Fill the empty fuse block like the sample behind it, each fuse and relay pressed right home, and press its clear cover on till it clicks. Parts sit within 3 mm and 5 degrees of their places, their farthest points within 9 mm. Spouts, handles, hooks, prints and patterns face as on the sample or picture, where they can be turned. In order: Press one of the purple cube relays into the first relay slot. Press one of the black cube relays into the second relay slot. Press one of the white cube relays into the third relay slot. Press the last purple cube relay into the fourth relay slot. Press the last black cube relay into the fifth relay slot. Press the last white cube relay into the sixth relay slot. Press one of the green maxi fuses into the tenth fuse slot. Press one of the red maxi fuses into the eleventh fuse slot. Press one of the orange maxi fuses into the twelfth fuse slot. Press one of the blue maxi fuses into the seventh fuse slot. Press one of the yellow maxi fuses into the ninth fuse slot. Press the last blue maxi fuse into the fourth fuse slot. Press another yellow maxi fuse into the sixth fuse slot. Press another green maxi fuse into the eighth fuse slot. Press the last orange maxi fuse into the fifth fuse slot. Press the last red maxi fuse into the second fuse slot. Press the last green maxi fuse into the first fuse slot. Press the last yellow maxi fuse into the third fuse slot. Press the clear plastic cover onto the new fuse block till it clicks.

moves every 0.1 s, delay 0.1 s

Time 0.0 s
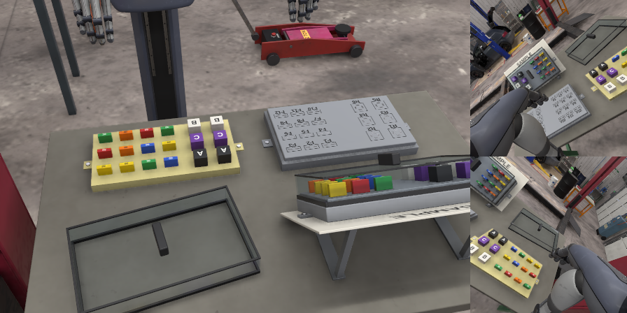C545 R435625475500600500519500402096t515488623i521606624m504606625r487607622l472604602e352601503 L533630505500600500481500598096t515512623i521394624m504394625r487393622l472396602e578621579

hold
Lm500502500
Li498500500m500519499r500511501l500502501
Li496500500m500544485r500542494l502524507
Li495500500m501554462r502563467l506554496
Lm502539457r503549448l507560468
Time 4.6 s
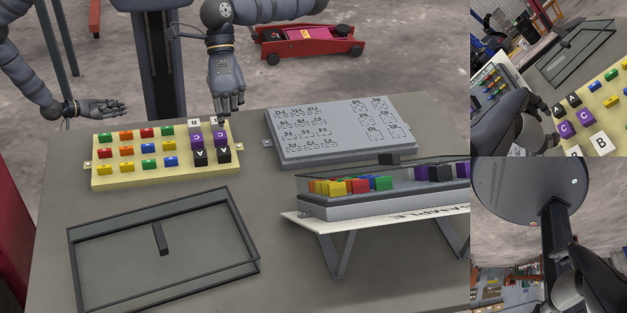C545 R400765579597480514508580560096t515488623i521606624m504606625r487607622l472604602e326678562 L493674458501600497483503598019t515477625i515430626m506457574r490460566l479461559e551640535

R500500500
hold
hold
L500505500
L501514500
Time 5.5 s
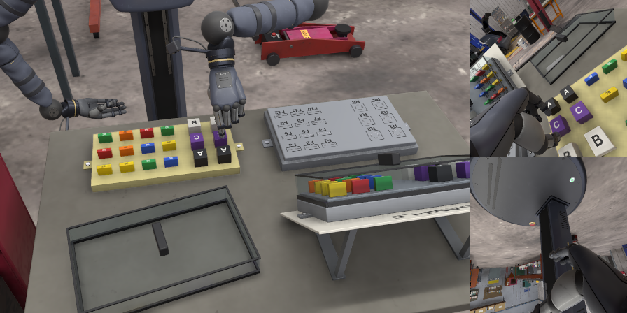C545 R400765579597480514508580560096t515488623i521606624m504606625r487607622l472604602e326678562 L494685458501600497483503598019t515477625i515430626m506457574r490460566l479461559e551646536

L500511501e501501501
Le501498500
L500501500
hold
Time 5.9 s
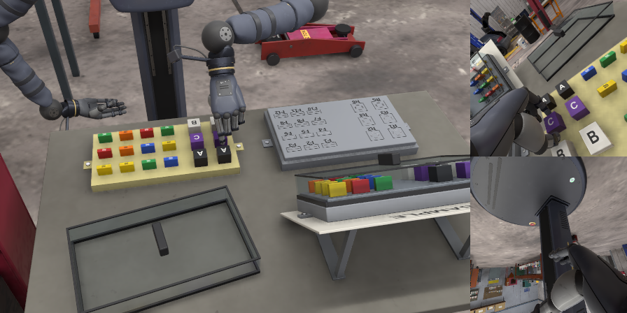C545 R400765579597480514508580560096t515488623i521606624m504606625r487607622l472604602e326678562 L494688458501600497483503598019t515477625i515430626m506457574r490460566l479461559e551646537

Lt501497500i500501500
Lt501493500i500505500
L500501500t500494500i500505500
Lt500499500i500503500
Lt501487496i502514496m500500498r500500499l500500499
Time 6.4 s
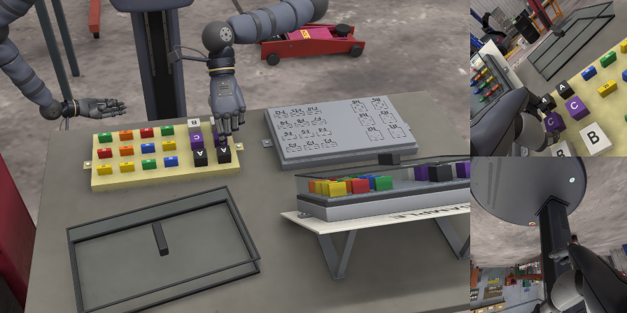C545 R400765579597480514508580560096t515488623i521606624m504606625r487607622l472604602e326678562 L494688458501600497483504598015t515474625i515431626m506457574r490460566l479461559e551646537

L500497500t503474491i504525491m500500497r500500497l501500497
L500491500t503466486i505533486m500500497
L500480500m500500497r500500497l501499497
L501471500m500500497r500500497
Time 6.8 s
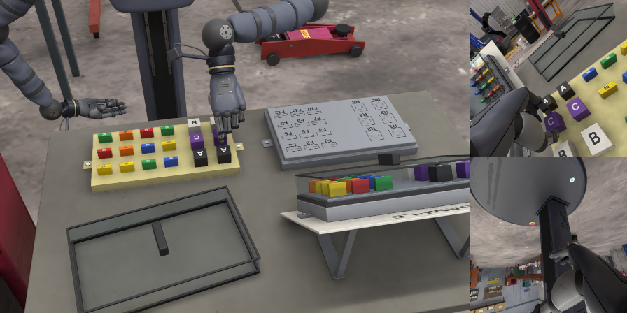C545 R400765579597480514508580560096t515488623i521606624m504606625r487607622l472604602e326678562 L494684458501600497483503598012t514471624i517433625m506457571r490460562l479461556e551645536

L512466501t505467487m500500497l500500498
L529465501m500500497r500500497l500500498
L545473502
L555484502t505467486m500500497r500499497l500499498e527490527
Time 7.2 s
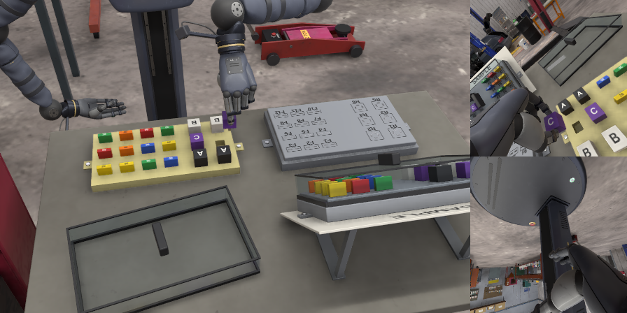C545 R400765579597480514508580560096t515488623i521606624m504606625r487607622l472604602e326678562 L505671458501600497483503598012t514471624i517433626m506456567r490460559l479460553e557639541

L559494502e527491530
L560498502t506467486m500500497l500499498
L560500502m500499498r500499499
L560500502
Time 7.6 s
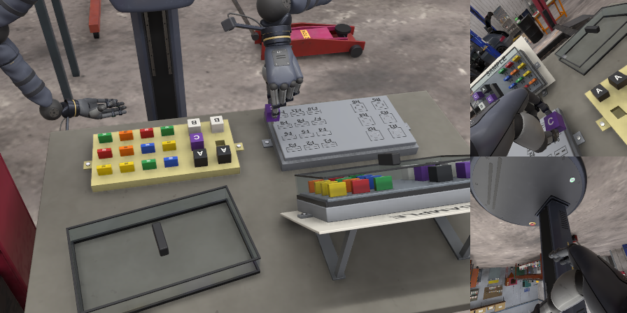C545 R400765579597480514508580560096t515488623i521606624m504606625r487607622l472604602e326678562 L530669460501600497483503599012t515471624i517433626m506456564r490459557l478459551e567636553

L560500503
L560500503r499499499l500499500
L560499502
L559500502e507495514
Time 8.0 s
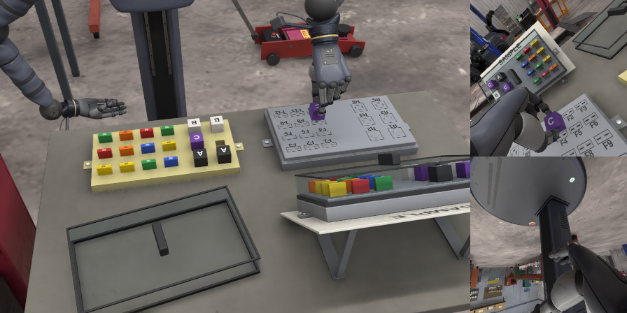C545 R400765579597480514508580560096t515488623i521606624m504606625r487607622l472604602e326678562 L556669461501600497483503599012t516471624i517433626m506455563r490458556l478458551e573635563

L559500502e506493513
L560500502
L560501502
L559504502
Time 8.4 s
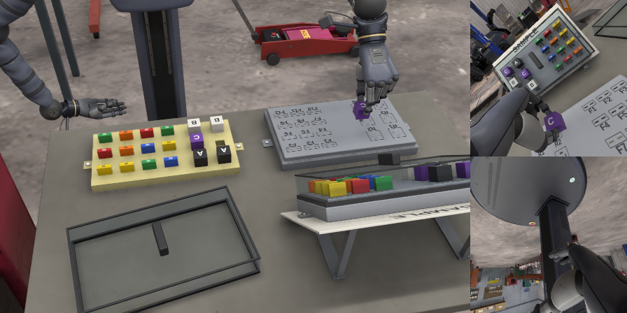C545 R400765579597480514508580560096t515488623i521606624m504606625r487607622l472604602e326678562 L582669462500600497483503599012t516471624i517433626m506455563r490458556l478458551e574634566

L551511502
L539519501
L524522501
L511519501
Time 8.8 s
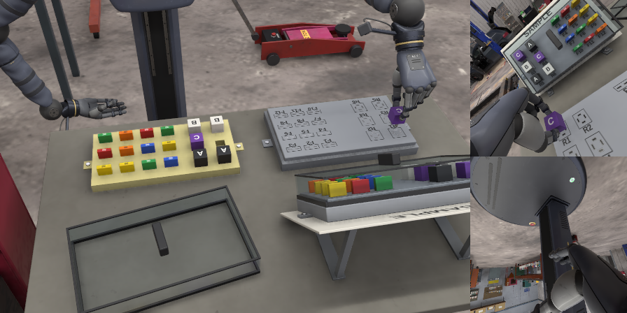C545 R400765579597480514508580560096t515488623i521606624m504606625r487607622l472604602e326678562 L600677463500600497483503599012t516471624i517433626m506455563r490458556l478458551e573636564

L502512500
hold
hold
hold
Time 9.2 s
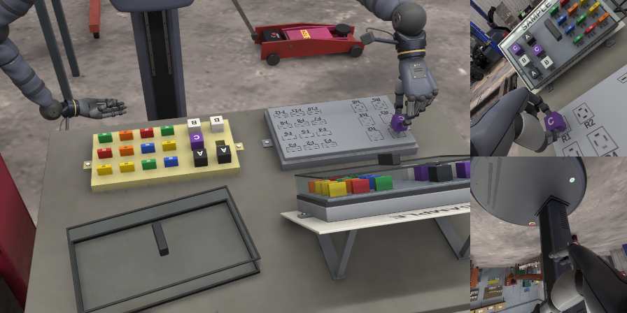C545 R400765579597480514508580560096t515488623i521606624m504606625r487607622l472604602e326678562 L600680463501600497483504599012t516471624i517433626m506455563r490458556l478458551e572637564

hold
L500500500500499499500
L500502500499498499500
L500505500t506468487r500499500
L500507500500499500500
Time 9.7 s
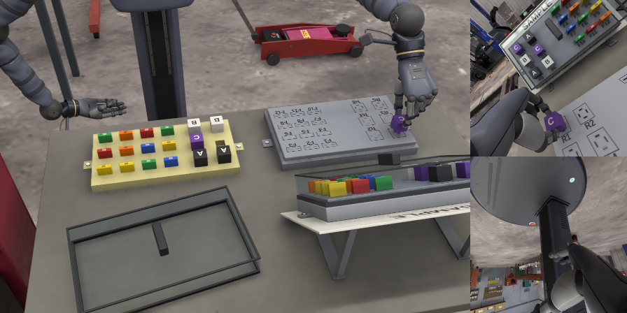C545 R400765579597480514508580560096t515488623i521606624m504606625r487607622l472604602e326678562 L600681463502600496481505598012t516471624i517433626m506455563r490458556l478458551e573638564

L500509500
L499511500
L499515500
L500519499
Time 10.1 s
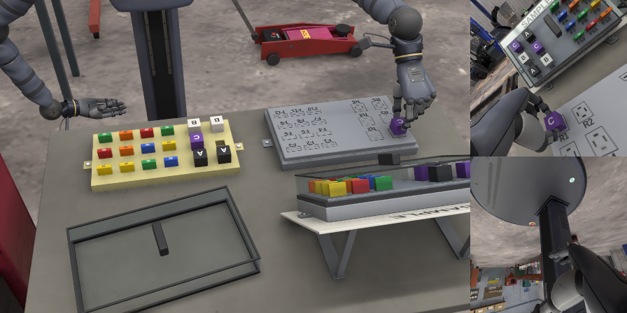C545 R400765579597480514508580560096t515488623i521606624m504606625r487607622l472604602e326678562 L600683463502600495481505598012t517471624i517433625m506455563r490457556l478458551e572639564

L500522500
L500525499
L500524500t502467486
L500522500
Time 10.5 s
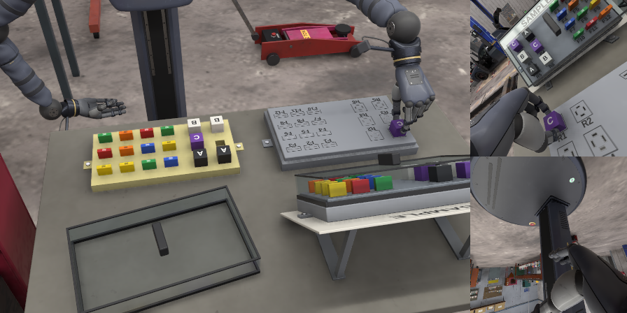C545 R399765580597480514508580560096t515488623i521606624m504606625r487607622l472604602e326678562 L600685463502600493480507598011t516471624i516432625m506455563r490457556l478458551e572640564

L501514499
L501505499
L501501499
L500498500
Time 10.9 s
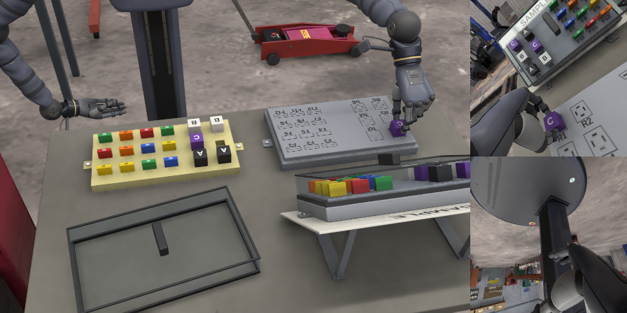C545 R400765579597480514508580560096t515488623i521606624m504606625r487607622l472604602e326678562 L600684463502600496481505598012t516471624i517433625m506455563r490457556l478458551e572639564

L500497500
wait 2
Lt502475491i503525491
Lt501491498i501509498
L498491500t500501500i500499500
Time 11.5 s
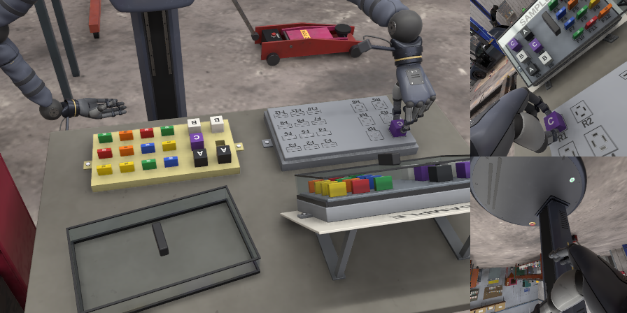C545 R400765579597480514508580560096t515488623i521606624m504606625r487607622l472604602e326678562 L600684463502600496481504598012t516472624i517433626m506455563r490457556l478458551e572639564

L493483499t499502500i499498500e502492501
L479477497t500503500i500497500e503490503
L464479495t500504500i500498500m500500501r500500501l500500501e502493501
L451487492i499500500m500501505r500501502l501502503e501495500
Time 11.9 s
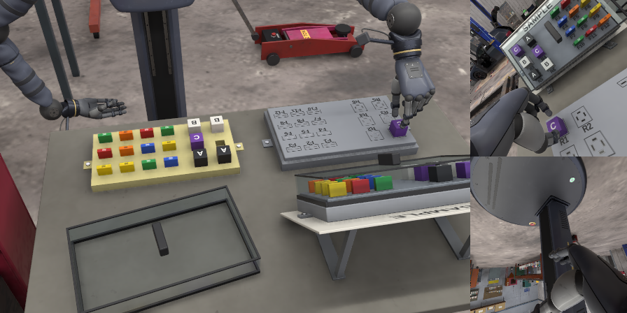C545 R400765579597480514508580560096t515488623i521606624m504606625r487607622l472604602e326678562 L594677462502600496481505598017t516475624i517430626m506455563r490457556l478458551e573636565

R500500500 L442495490m500500506r500502506l501503504
L438499490500501501500t499500500i499500500m500500506r500501504l500501504
L437500490m500500506l500500503
L437500490m500501504r500500502l500500503
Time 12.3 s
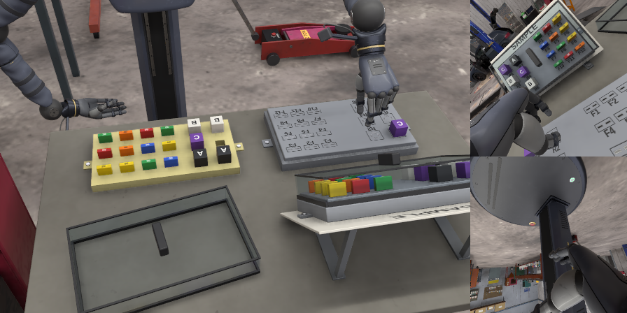C545 R400765579597480514508580560096t515488623i521606624m504606625r487607622l472604602e325678562 L570674457501600496481505598019t515477624i516430626m506456570r490459561l478460556e572636562

L437500490m500500502
L437500490501501500500m500500501r500500502
L438500490m500500501r500500502l501500501e483501473
L438500490m500500501r500500502l501500501e481499472
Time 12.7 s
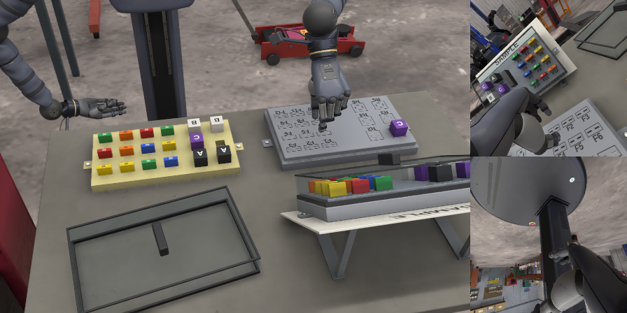C545 R400765579597480514508580560096t515488623i521606624m504606625r487607622l472604602e325678562 L543674453501600496482504598019t515477624i516430626m506457573r490459564l478460558e566638552

L437500490
L437501489500501501500r500501501
L438502489r500501501
L442509490
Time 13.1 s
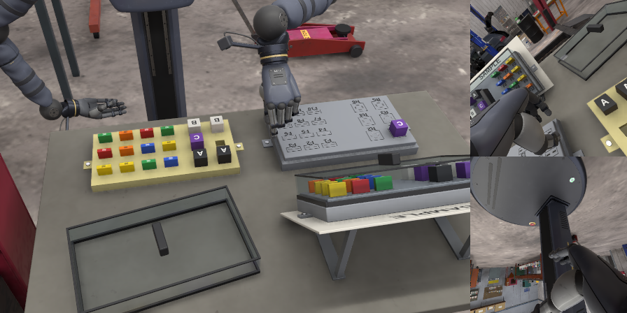C545 R400765579597480514508580560096t515488623i521606624m504606625r487607622l472604602e326678562 L516675448501600496483504598019t515477624i516430626m506457574r490460565l479460559e555639538

L448516492e471506476
L465523495l500501501
L482525497
L494523500
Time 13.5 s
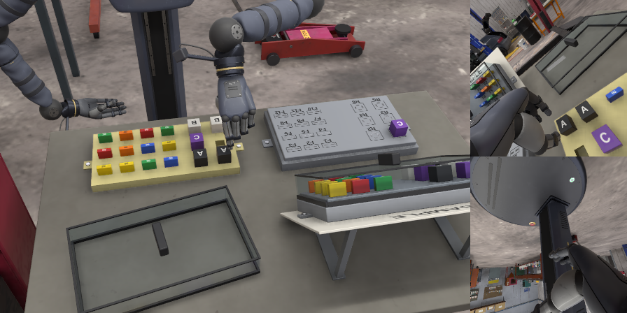C545 R400765579597480514508580560096t515488623i521606624m504606625r487607622l472604602e325678562 L497682445501600497483503598019t515477624i516430626m506457574r490460566l479461560e546643531

L499516500
L501508500
hold
hold
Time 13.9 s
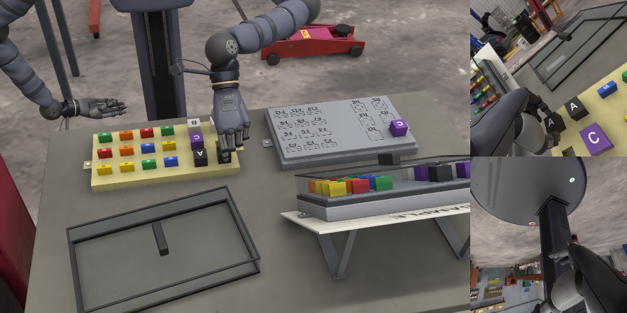C545 R400765579597480514508580560096t515488623i521606624m504606625r487607622l472604602e325678562 L496688445501600496483504598019t515477624i516430626m506457574r490460566l478461560e545645532

L500501500t500496500i499505500
L500503500t500495500i499506500
Lt500495500i500507500
L500500500t501494499i501508498
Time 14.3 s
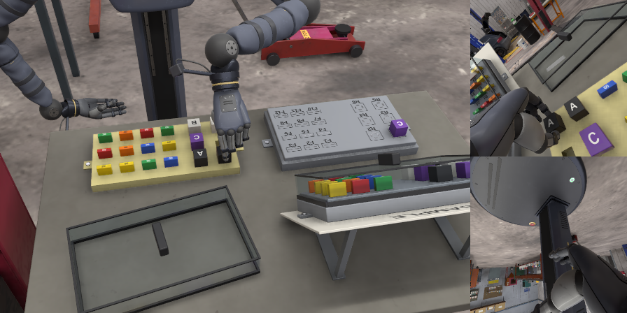C545 R400765579597480514508580560096t515488623i521606624m504606625r487607622l472604602e326678562 L496688445501600496483504598015t515474625i515433626m506457574r490460566l478461560e545646532

L500495500t502481494i503520493m500500498r500499498l501499498
L501488500t503470488i505530487m500500497r500500497
L501477500t504466486i506532485m500500497r500500497l501500497
L504468501i505532485m500500497r500500497l501500497
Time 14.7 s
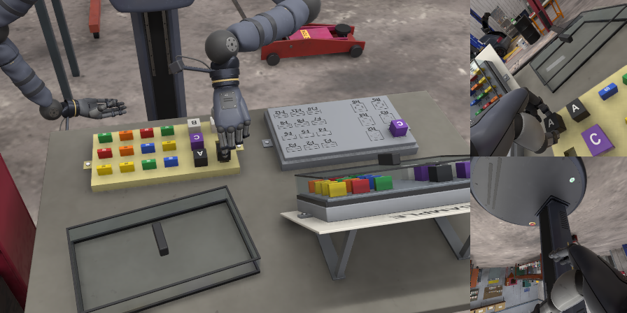C545 R400765579597480514508580560096t515488623i521606624m504606625r487607622l472604602e326678562 L496683444501600496483504598012t514473624i518435626m506457571r490460563l479461558e545644531

L517464504i503533485m500500497r500500497
L534466506m500500497r500500497l500500498e521481512
L548477508m500500497r500500497l500500498e527487520
L556489509e529494526
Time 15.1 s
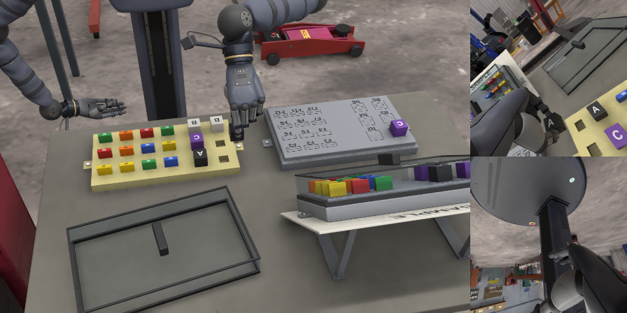C545 R400765579597480514508580560096t515488623i521606624m504606625r487607622l472604602e326678562 L509670447501600496483504598012t515473624i516435625m506456567r490460560l479461554e553637536

L558497510m500500497r500499497l500499498e529498530
L559499510e526497529
L558500510e523496528
L558500510m500499498r500499499l500499499
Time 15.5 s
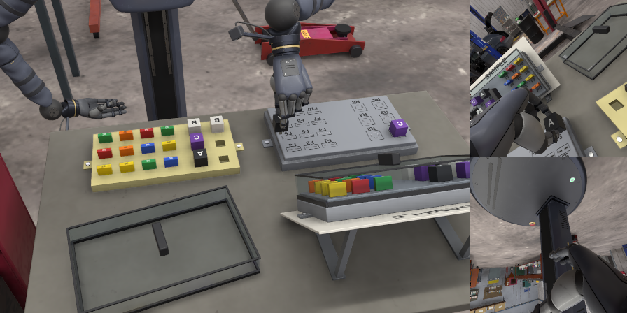C545 R400765579597480514508580560096t515488623i521606624m504606625r487607622l472604602e326678562 L534669451500600497483504598012t515473624i516435625m507456565r490459557l479460552e564636549

L559500510
L559500509
L559499509t505467487r499499499l500499499
L558500510
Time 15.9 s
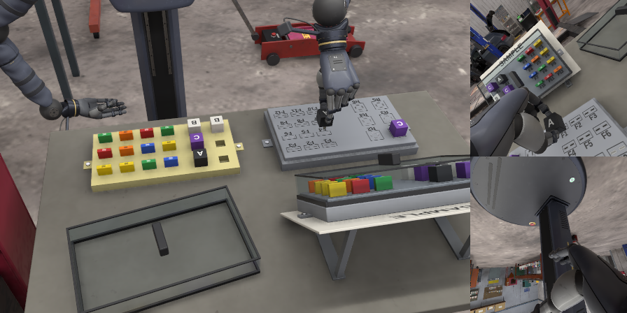C545 R400765579597480514508580560096t515488623i521606624m504606625r487607622l472604602e325678562 L559669455500600496483504599013t515473624i516435625m506455563r490458556l478458551e571635559

L558504510
L555508509
L545515507
L531521505e502502505
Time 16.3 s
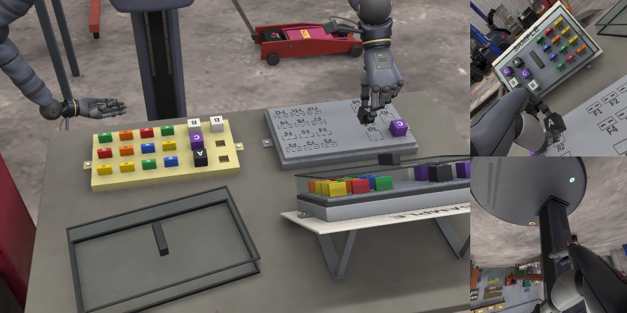C545 R400765579597480514508580560096t515488623i521606624m504606625r487607622l472604602e325678562 L582673460500600496483504599013t515473624i516435625m507455563r490458556l478458551e573636564

L516521503
L505515501
L500509500
hold
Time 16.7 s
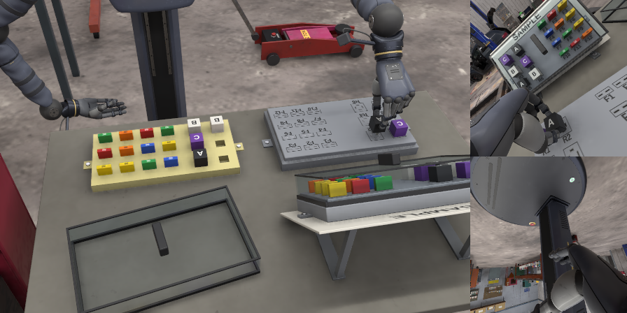C545 R400765579597480514508580560096t515488623i521606624m504606625r487607622l472604602e325678562 L586680460500600496483504599013t515473624i516435625m507455563r490458556l478458551e573637565

hold
hold
L500500500500500501500
L500501499499501502500
L500504499
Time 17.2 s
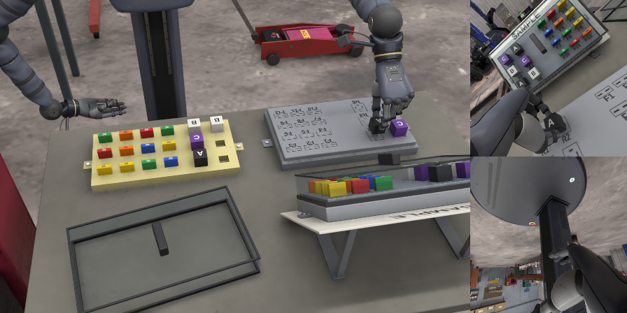C545 R400765579597480514508580560096t515488623i521606624m504606625r487607622l472604602e325678562 L586680460499600496483504599013t515473624i516435625m507455563r490458556l478458551e573638565

L500507500
L500509500
L500510500
L500515500
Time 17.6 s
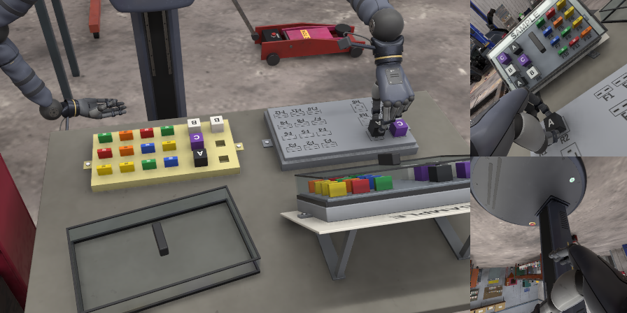C545 R400765579597480514508580560096t515488623i521606624m504606625r487607622l472604602e325678562 L586682460499600495484505599013t515473624i516435625m507455563r490458556l478458551e573639565

L500520500
L500522500
L500526500
L500523500
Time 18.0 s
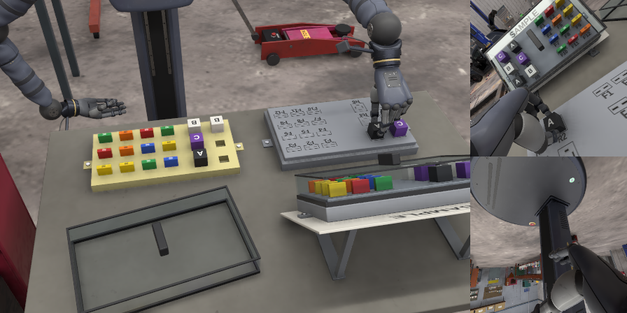C545 R400765580597480514508580560096t515488623i521606624m504606625r487607622l472604602e326678562 L586684460499600494484506598013t515473624i516435625m507455563r490458556l478458551e573640565

L501522500
L501514500
L501505500
L501501500
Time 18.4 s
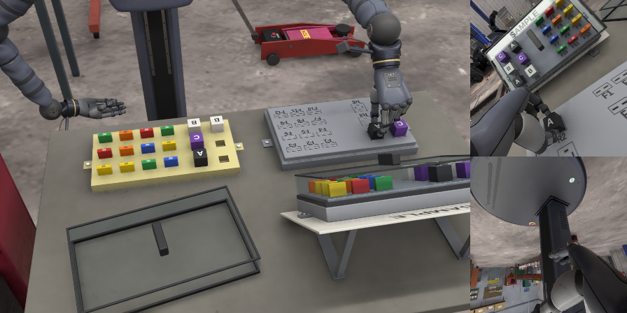C545 R400765580597480514508580560096t515488623i521606624m504606625r487607622l472604602e325678562 L586684460499600494484505599012t515472624i516434625m507455563r490458556l478458551e573640565

L500497500
hold
hold
hold
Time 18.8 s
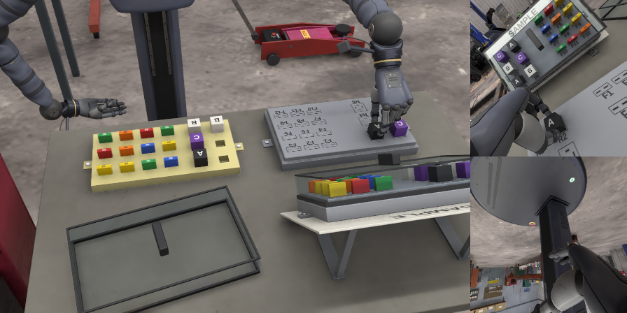C545 R400765579597480514508580560096t515488623i521606624m504606625r487607622l472604602e325678562 L586684460499600496484504599013t516473624i516434626m507455563r490458556l478458551e573639565

Lt501483495i502518494
L499497500t500501500i500501500
L498491500t500501500i500499500
L494483501t500502500i500498500
L479478503t500503500i500497500
L463480506i500497500m500501503r500501502l500501501
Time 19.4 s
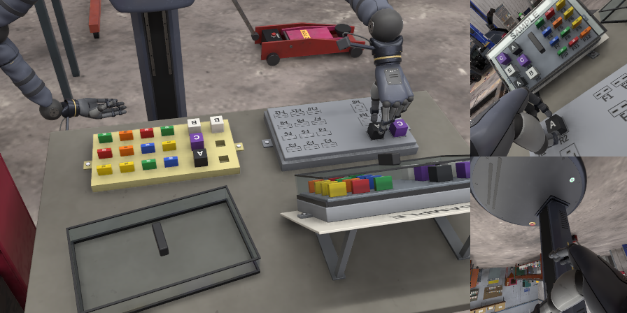C545 R400765579597480514508580560096t515488623i521606624m504606625r487607622l472604602e325678562 L584679460499600495484505599016t515475624i516432626m507455563r490458556l478458551e573638566

L448487507t500502500m500500506r500502506l501502505e504493508
L440494508t500499500m500501507r500500505l500501503
L436498508501500500500t500499500i499500500m500500506r500500503l501501505
L435501508m500500505r500500502l501501504
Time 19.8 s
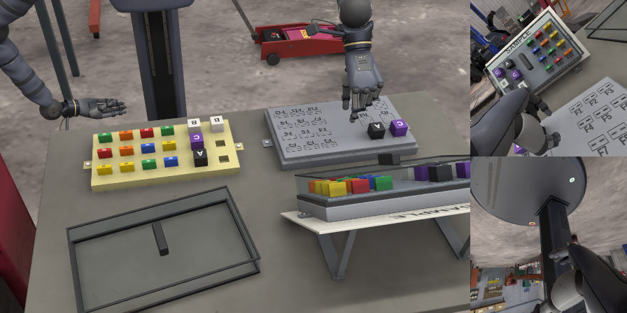C545 R400765579597480514508580560096t515488623i521606624m504606625r487607622l472604602e325678562 L562674463499600495484505599019t515477624i516430626m507457570r490459561l478459555e574636567

L435501508m500500502r500500502
L436500508m500500502r500500502l500501502
L436500508501500500500r500500502
L436500508501499499500r500500502e485502472
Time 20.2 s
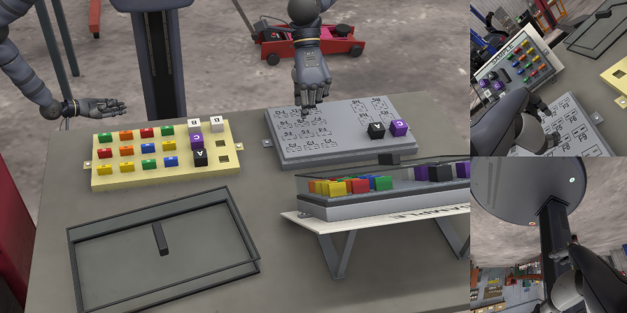C545 R400765579597480514508580560096t515488623i521606624m504606625r487607622l472604602e325678562 L534674466499600496484504599019t515477624i515430626m507457573r490459564l478461559e571639560

L436500508r500500502
L436501508
L438508508
L444515507
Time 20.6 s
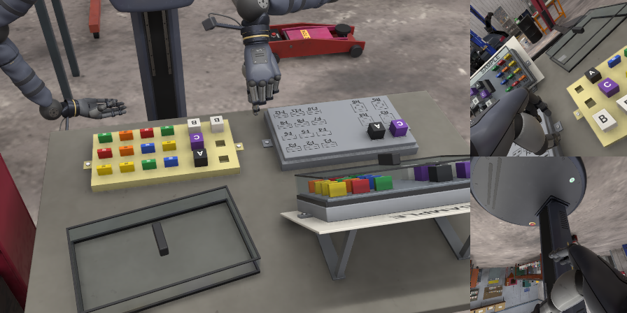C545 R400765579597480514508580560096t515488623i521606624m504606625r487607622l472604602e326678562 L506675470500600496483504598019t515477624i515430626m507457574r490459566l478461559e561642546

L460523505
L478527503e489512492
L492523501
L499517501
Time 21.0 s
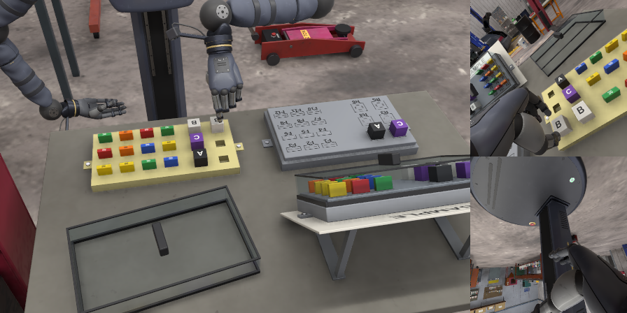C545 R400765579597480514508580560096t515488623i521606624m504606625r487607622l472604602e325678562 L491685471501600497483503598019t515477624i515430626m507457574r490459566l478461559e555647541

L501509501
L501503500
hold
hold
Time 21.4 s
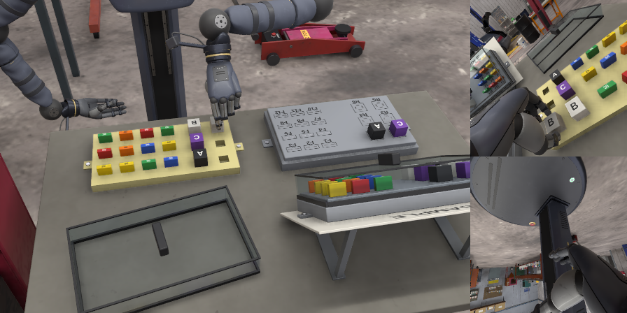C545 R400765579597480514508580560096t515488623i521606624m504606625r487607622l472604602e325678562 L491688471500600497483503598019t515477624i515430626m507457574r490459566l478461559e555648542

L500501500t500496500i500506500
L500503500t500495500i500507500
Li501507499
L500500500t500494499i501508498
L500495500t501482494i503520493m500500498r500500498l501499498
